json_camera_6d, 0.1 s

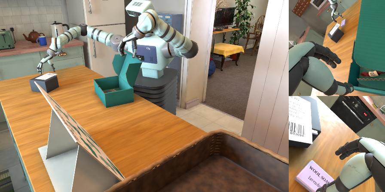R -657 -167 1481, 5 93 36, -85 23 -48, 73, tips 12 -3 104, 18 82 105, 3 82 105. L -80 -204 1078, -9 90 43, 92 24 -32, 44, tips 13 -11 105, 18 -67 105, 4 -68 105. Base. Camera 522, -1 -91 -41
{"right": {"position": [-0.657, -0.167, 1.481], "rotation": [0.526, 0.281, -0.803, -0.849, 0.227, -0.477], "gripper": 0.073, "thumb": [0.012, -0.003, 0.104], "index": [0.018, 0.082, 0.105], "middle": [0.003, 0.082, 0.105]}, "left": {"position": [-0.080, -0.204, 1.078], "rotation": [0.386, -0.364, 0.848, 0.918, 0.240, -0.316], "gripper": 0.044, "thumb": [0.013, -0.011, 0.105], "index": [0.018, -0.067, 0.105], "middle": [0.004, -0.068, 0.105]}, "base": [0.000, 0.000, 0.000]}

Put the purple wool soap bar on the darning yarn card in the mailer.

{"right": {"position": [-0.656, -0.145, 1.493], "rotation": [0.526, 0.281, -0.802, -0.849, 0.228, -0.477], "gripper": 0.074, "thumb": [0.012, -0.004, 0.104], "index": [0.018, 0.082, 0.105], "middle": [0.003, 0.083, 0.105]}, "left": {"position": [-0.080, -0.204, 1.078], "rotation": [0.386, -0.364, 0.847, 0.918, 0.241, -0.315], "gripper": 0.044, "thumb": [0.013, -0.011, 0.105], "index": [0.018, -0.067, 0.105], "middle": [0.004, -0.068, 0.105]}, "base": [0.000, 0.000, 0.000]}
